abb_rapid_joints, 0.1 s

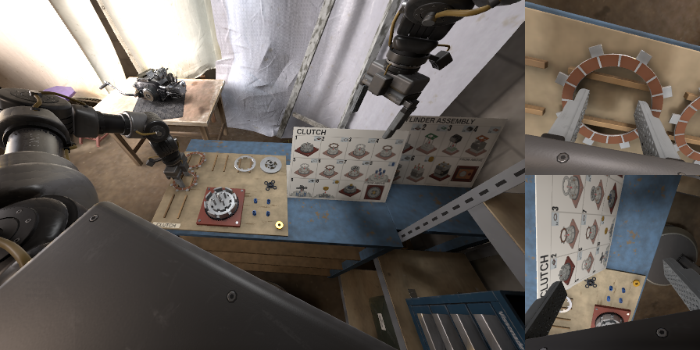R joints 134 -6 -139 73 -49 57 -144, 591 -66 402, 0 0 -100, -71 -70 0, 110. L joints 89 70 -123 95 -56 -3 44, 408 548 30, 0 0 -100, 94 35 0, 52. Torso joints 782. Base. Head 24 52. Camera 119 31 671, 56 25 -79, 41 -91 0
T_ROB_R: MoveAbsJ [134.3,-5.5,-139.3,73.3,-48.8,56.5,-144.5], vmax, fine, tool0;
T_ROB_R: g_MoveTo 110.0;
T_ROB_L: MoveAbsJ [89.0,70.1,-123.2,94.7,-55.8,-3.1,44.3], vmax, fine, tool0;
T_ROB_L: g_MoveTo 52.3;
Set_torso [781.8];
Set_base [0.0,0.0,0.0];
Set_head [24.0,52.0];

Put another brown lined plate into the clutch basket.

T_ROB_L: MoveAbsJ [89.0,70.0,-123.2,94.5,-55.8,-3.0,44.2], vmax, fine, tool0;
T_ROB_L: g_MoveTo 65.3;
